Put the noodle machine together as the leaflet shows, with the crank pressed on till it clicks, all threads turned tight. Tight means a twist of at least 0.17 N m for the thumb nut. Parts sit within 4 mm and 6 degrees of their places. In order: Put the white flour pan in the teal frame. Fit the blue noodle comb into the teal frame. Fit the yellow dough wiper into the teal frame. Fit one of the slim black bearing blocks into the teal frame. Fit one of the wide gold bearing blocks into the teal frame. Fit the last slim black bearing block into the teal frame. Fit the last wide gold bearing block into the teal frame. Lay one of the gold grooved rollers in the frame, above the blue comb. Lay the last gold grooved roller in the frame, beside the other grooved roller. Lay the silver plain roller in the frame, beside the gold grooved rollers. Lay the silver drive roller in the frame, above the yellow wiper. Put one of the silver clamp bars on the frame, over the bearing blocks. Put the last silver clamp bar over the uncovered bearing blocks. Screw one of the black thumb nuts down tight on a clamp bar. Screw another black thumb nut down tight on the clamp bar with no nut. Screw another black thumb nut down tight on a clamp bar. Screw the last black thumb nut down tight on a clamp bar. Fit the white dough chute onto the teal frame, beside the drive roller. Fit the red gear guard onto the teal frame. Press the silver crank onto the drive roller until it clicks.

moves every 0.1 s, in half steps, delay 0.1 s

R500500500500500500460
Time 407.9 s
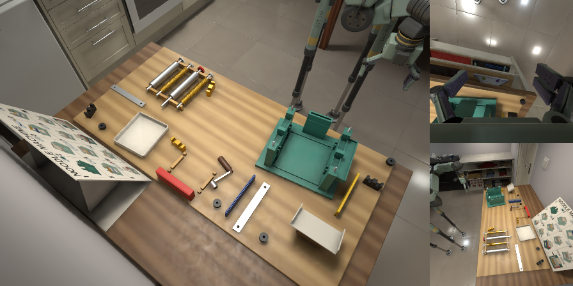C556 R624657417500600500591500459120e699616463

R484498500500496500460
R459496503500490500460e479502465
R429492504500482500460e462496446
R405488506500474500460e440478438
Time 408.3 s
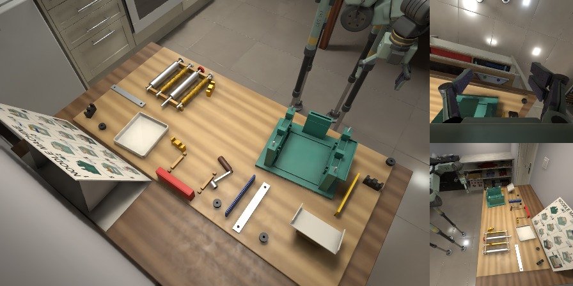C556 R620656417500600500592500462106e697615460

R388486507500470500460e424476428
R378486507500470500460e412488418
R373484507499468502460e399498415
R376484507499468502460e396500425
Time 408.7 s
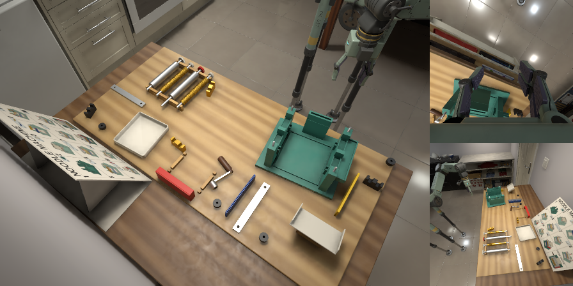C556 R594653419501600500599499485065e681611444

R374484509499468502461e388492438
R377486508499468502500e387494449
R373486507499466502500e379496458
R376486507500466503500e379500468
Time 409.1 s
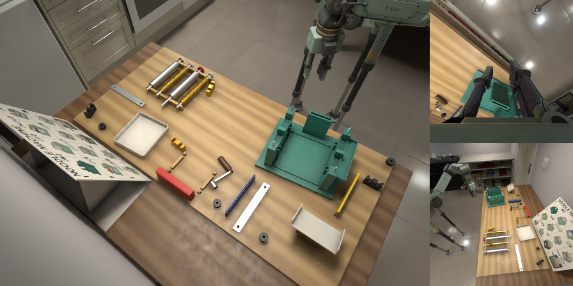C556 R566649421501600500600499510029e656610430

R376484507500468503500e379492481
R375484504499468502500e375498489
R374484506499466502500e372506496
R377488506499468502500e377502511
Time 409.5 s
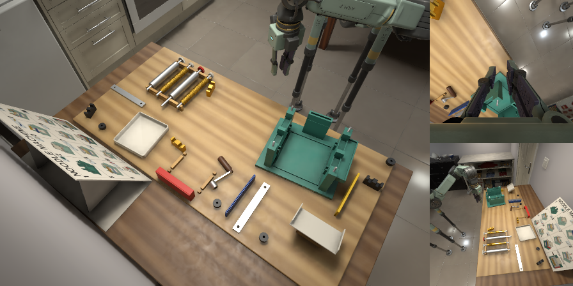C556 R539646422501600501594499534022e629609425

R378486507499468502500e379494525
R378484507497468503500
R394488504497472503500
R413490502499478502500
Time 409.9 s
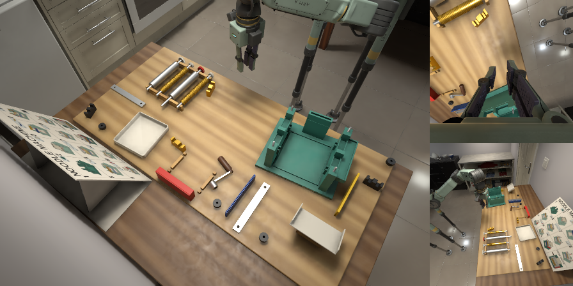C556 R515643424501600501585499553022e601609430

R432492501499482502500
R453496501499488502500
R474498497499492502500
R490500497
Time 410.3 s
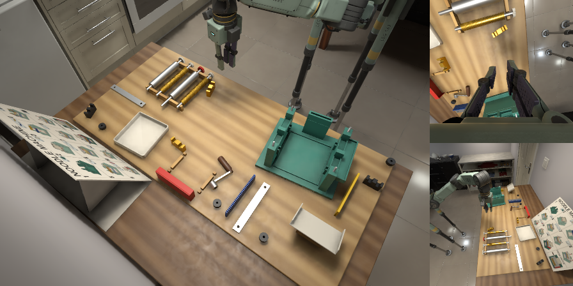C556 R499641425501600501576499565022e584610438

hold
hold
hold
B501498501
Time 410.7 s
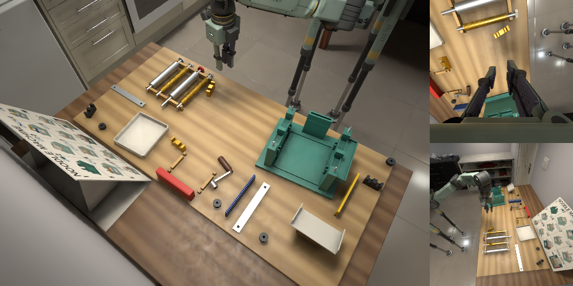C556 R499641425500600500576500565022e583610439

B502494502
B503490504
B505486506
B506483507
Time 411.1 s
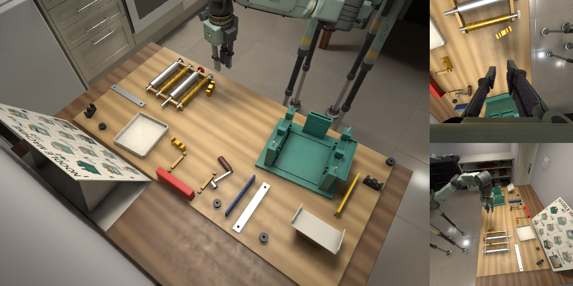C556 R497641424500600500575500566022e581610438

B507480508
B509476509
B510472511
B511470512
